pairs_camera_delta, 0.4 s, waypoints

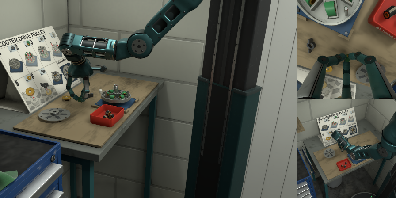R -274 -8 1432, -6 93 37, -38 33 -86, 12, tips 0 -12 151, 13 8 152, -13 8 152. Base. Camera 594, 6 -93 -37

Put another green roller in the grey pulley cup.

position x=+80 y=-61 z=+23 rotation rx=+0.4 ry=-9.8 rz=-3.9 grip=-12 thumb thumb_x=+0 thumb_y=+7 thumb_z=-3 index index_x=-13 index_y=-7 index_z=-7 middle middle_x=+13 middle_y=-7 middle_z=-7 | base forward=+0 left=+0 turn_left=-0.1
